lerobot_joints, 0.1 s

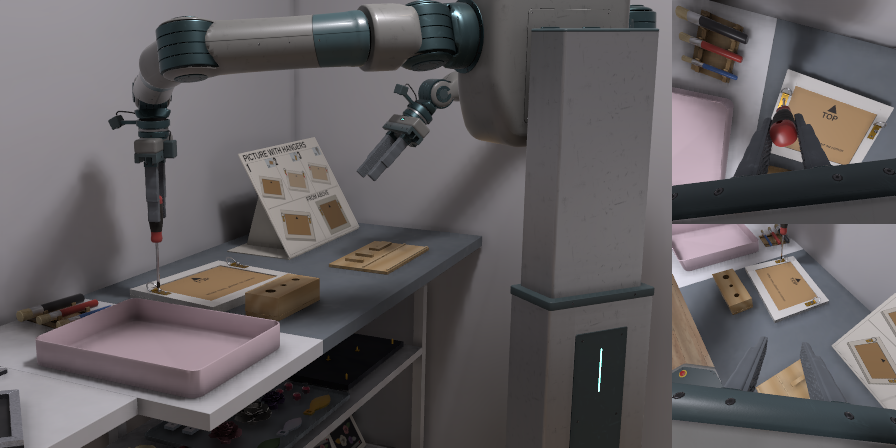R joints 85 22 -106 109 81 -29 -2, 517 136 244, -1 71 -71, 100 0 -1, 50. L joints 70 85 -86 91 -92 74 -112, 468 660 194, 0 0 -100, 87 -49 0, 33. Torso joints 874. Base. Camera -1403 1070 580, 89 -40 -21, -40 -91 0
{"right_j1.pos": 85.2, "right_j2.pos": 22.1, "right_j3.pos": -106.4, "right_j4.pos": 109.0, "right_j5.pos": 81.3, "right_j6.pos": -29.3, "right_j7.pos": -2.2, "right_grip.pos": 39, "left_j1.pos": 70.1, "left_j2.pos": 84.8, "left_j3.pos": -85.8, "left_j4.pos": 91.4, "left_j5.pos": -92.3, "left_j6.pos": 74.3, "left_j7.pos": -112.4, "left_grip.pos": 25, "t1.pos": 874.3, "forward.pos": 0.0, "left.pos": 0.0, "turn_left.pos": 0.0}

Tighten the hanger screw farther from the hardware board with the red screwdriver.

{"right_j1.pos": 85.2, "right_j2.pos": 22.1, "right_j3.pos": -106.4, "right_j4.pos": 109.0, "right_j5.pos": 81.3, "right_j6.pos": -29.3, "right_j7.pos": -2.3, "right_grip.pos": 39, "left_j1.pos": 69.1, "left_j2.pos": 84.6, "left_j3.pos": -84.5, "left_j4.pos": 91.1, "left_j5.pos": -92.3, "left_j6.pos": 74.7, "left_j7.pos": -77.9, "left_grip.pos": 0, "t1.pos": 874.4, "forward.pos": 0.1, "left.pos": -0.1, "turn_left.pos": 0.0}
